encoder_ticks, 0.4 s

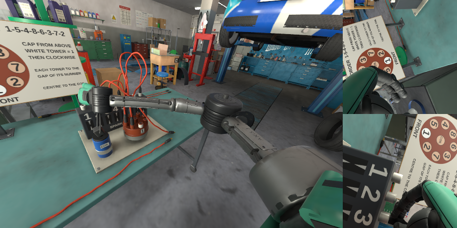R joints 100 26 -89 90 20 -56 4, 716 -25 984, 80 -43 -42, 49 87 5, 4, tips 10 37 123, 23 54 124, 9 59 125, -10 43 56, -22 42 51. L joints 102 76 -45 122 72 -100 -26, 469 369 1145, 35 68 -64, -75 61 25, 24, tips 15 -27 124, 24 -66 125, 7 -66 125, -10 -40 66, -21 -39 60. Torso joints 172. Base. Head -30 22. Camera 176 -46 1235, 70 -46 -54, -49 -87 11
3191,2340,1039,3074,2281,1416,2097,4,10,37,123,23,54,124,9,59,125,-10,43,56,-22,42,51,3208,2915,1531,3436,2865,915,1753,24,15,-27,124,24,-66,125,7,-66,125,-10,-40,66,-21,-39,60,172,0,0,2048,1708,2298

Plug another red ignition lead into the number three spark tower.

3224,2317,1000,3063,2281,1383,2059,0,20,71,105,20,40,117,5,39,115,-10,43,56,-21,41,52,3211,2912,1531,3435,2865,912,1753,24,15,-27,124,24,-66,125,7,-66,125,-10,-40,66,-21,-39,60,171,0,0,2048,1710,2298
